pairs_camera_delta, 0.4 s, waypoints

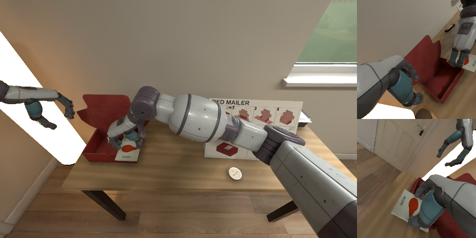R -215 111 586, 1 67 74, -100 -4 4, 66, tips 21 15 153, 30 99 155, 6 103 155. L -456 3 533, 0 73 69, -42 62 -66, 43, tips 21 -26 153, 30 -89 154, 6 -90 154. Base. Head 0 43. Camera 1411, 0 -73 -68

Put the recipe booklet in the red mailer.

R: position x=-110 y=-19 z=+63 rotation rx=+0.5 ry=-1.6 rz=-0.7 grip=-15 thumb thumb_x=+2 thumb_y=+27 thumb_z=-4 index index_x=+0 index_y=-15 index_z=-2 middle middle_x=+0 middle_y=-11 middle_z=-2 | L: position x=+0 y=+0 z=+0 rotation rx=+0.1 ry=+0.1 rz=-0.1 grip=+1 thumb thumb_x=+0 thumb_y=-1 thumb_z=+0 index index_x=+0 index_y=+0 index_z=+0 | base forward=+0 left=+0 turn_left=+0.0 | head pan=+0.0 tilt=+0.1
